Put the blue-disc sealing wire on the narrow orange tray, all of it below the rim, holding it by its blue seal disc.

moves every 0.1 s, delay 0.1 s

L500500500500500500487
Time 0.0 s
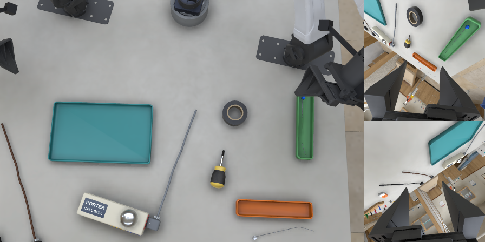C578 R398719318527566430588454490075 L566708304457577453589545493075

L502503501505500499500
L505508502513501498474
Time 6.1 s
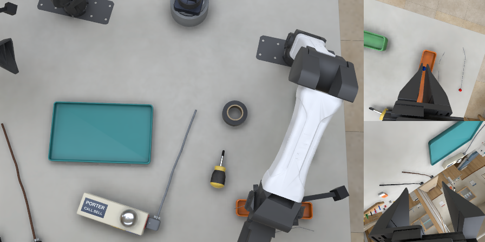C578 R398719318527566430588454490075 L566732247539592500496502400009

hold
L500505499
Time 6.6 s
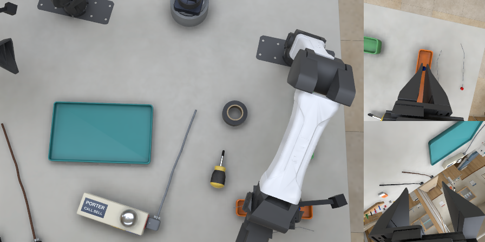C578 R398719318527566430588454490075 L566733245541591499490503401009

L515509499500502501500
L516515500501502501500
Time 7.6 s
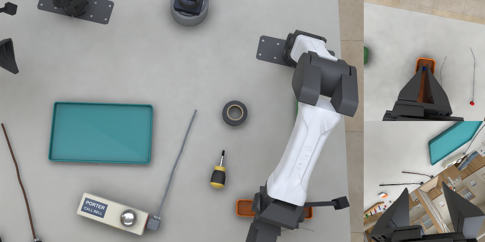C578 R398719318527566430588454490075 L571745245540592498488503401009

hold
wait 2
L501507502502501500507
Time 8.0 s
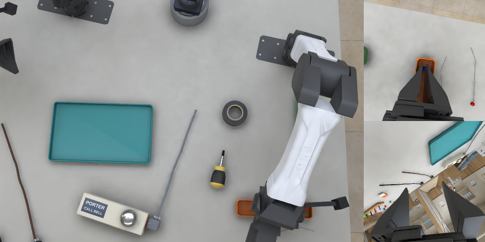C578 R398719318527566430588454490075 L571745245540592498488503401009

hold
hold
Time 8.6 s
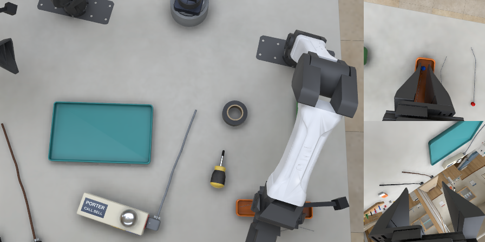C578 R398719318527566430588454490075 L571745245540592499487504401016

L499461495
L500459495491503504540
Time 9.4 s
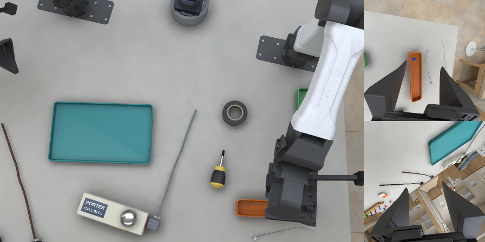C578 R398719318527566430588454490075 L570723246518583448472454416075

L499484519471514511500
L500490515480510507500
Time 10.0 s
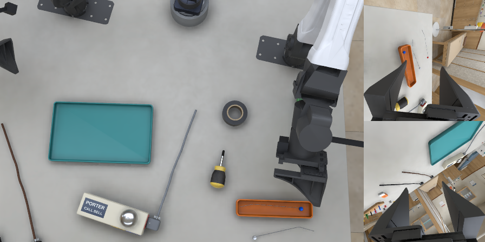C578 R398719318527566430588454490075 L570718252498561421468425442075

hold
hold
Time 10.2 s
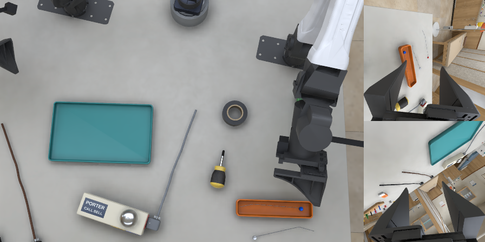C578 R398719318527566430588454490075 L570718252498561421468425442075

hold
hold
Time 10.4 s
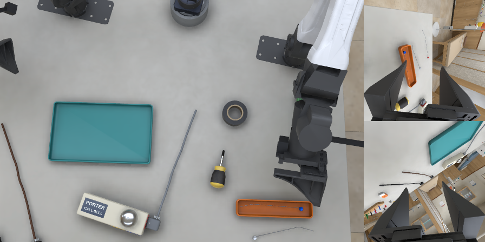C578 R398719318527566430588454490075 L570718252498561421468425442075

hold
hold
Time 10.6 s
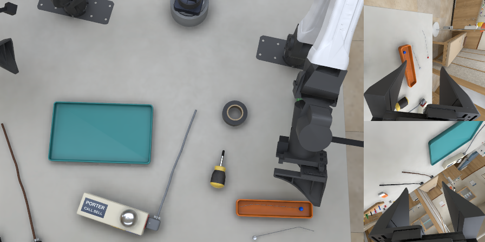C578 R398719318527566430588454490075 L570718252498561421468425442075

hold
hold
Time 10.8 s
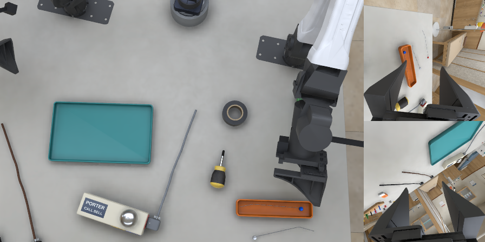C578 R398719318527566430588454490075 L570718252498561421468425442075

done
